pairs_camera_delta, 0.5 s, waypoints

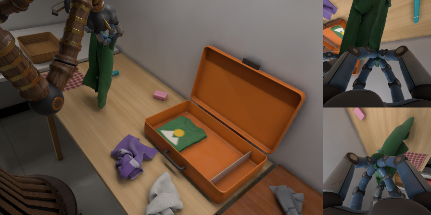R -227 -305 1096, 8 41 91, -96 -21 18, 11, tips 0 -16 175, 12 0 173, -2 15 174, -13 -2 173. L -312 -372 1174, 42 68 60, -82 1 57, 8, tips 0 15 176, 14 2 174, 2 -12 174, -12 1 174. Base. Camera 850, 8 -79 -61

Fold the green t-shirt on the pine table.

R: position x=+4 y=-38 z=-29 grip=-11 thumb thumb_x=+0 thumb_y=+15 thumb_z=-9 index index_x=-19 index_y=+0 index_z=-13 middle middle_x=+2 middle_y=-21 middle_z=-13 ring ring_x=+20 ring_y=+2 ring_z=-14 | L: position x=+4 y=-38 z=-29 grip=-8 thumb thumb_x=+0 thumb_y=-16 thumb_z=-10 index index_x=-22 index_y=-2 index_z=-14 middle middle_x=-2 middle_y=+23 middle_z=-15 ring ring_x=+22 ring_y=-1 ring_z=-14 | base forward=+0 left=+0 turn_left=+0.0
